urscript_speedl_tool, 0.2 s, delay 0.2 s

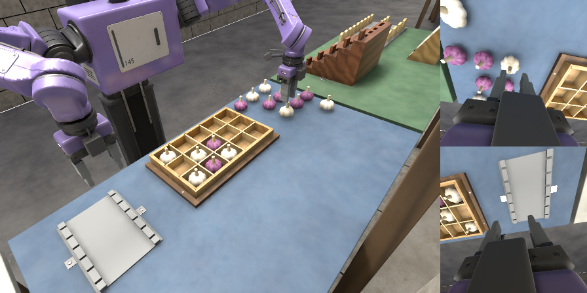R -282 409 399, 0 100 0, -69 0 -72, 60. L 219 493 822, 0 100 0, -69 0 -73, 32. Base. Camera 582, -3 66 75, 100 5 0

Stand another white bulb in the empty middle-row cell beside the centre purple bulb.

speedl(in_tool([0.000, 0.000, 0.000, 0.00, 0.00, 0.00]), a=5) # right
rq_move(92) # right
speedl(in_tool([0.000, -0.005, 0.002, 0.00, 0.00, 0.00]), a=5) # left
rq_move(168) # left
set_base([0.000, 0.000, 0.00])
